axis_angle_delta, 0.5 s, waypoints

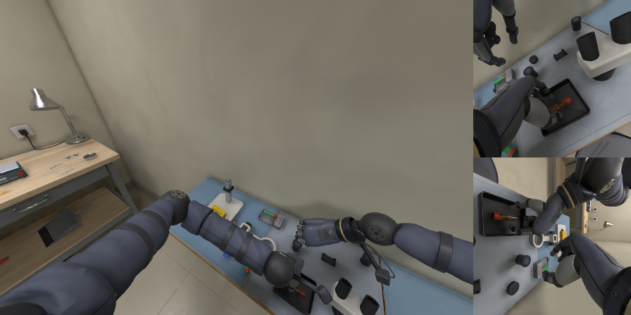R 496 -123 150, 55 15 -82, -39 92 -9, 23, tips 15 20 124, 15 73 125, 7 43 74, -10 40 66, -21 39 60. L 387 -103 41, -17 -14 -98, -93 36 11, 19, tips 17 -23 124, 15 -70 125, 7 -44 65, -10 -42 58, -22 -41 53. Camera 136 24 676, 80 23 -55, 27 -96 0

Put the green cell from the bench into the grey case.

right position: 0.0 0.0 0.0; gripper: 2.3; thumb: 0.0 -0.1 0.1; index: 0.0 0.0 0.0; middle: 0.0 0.0 0.0; ring: 0.0 0.0 0.0; little: 0.1 0.0 -0.1
left position: 1.5 10.1 1.3; rotation: 0.00 -0.41 -0.91 24.7; gripper: 3.4; thumb: -0.1 0.9 0.0; index: 0.0 -1.0 0.0; middle: 0.0 0.1 0.9; ring: 0.0 0.1 0.8; little: 0.1 0.1 0.5
